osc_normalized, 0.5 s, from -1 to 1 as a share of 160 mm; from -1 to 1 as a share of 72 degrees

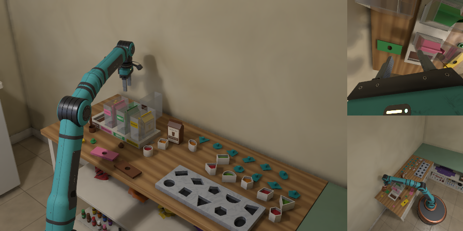R 652 526 204, 0 1 -100, -67 -74 0, 65. Base. Camera -104 -1220 1103, 45 74 -50, 86 -51 2

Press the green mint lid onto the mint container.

[0.174, 0.326, -0.259, 0.000, -0.005, 0.520, -0.18, 0.000, 0.000, 0.000]
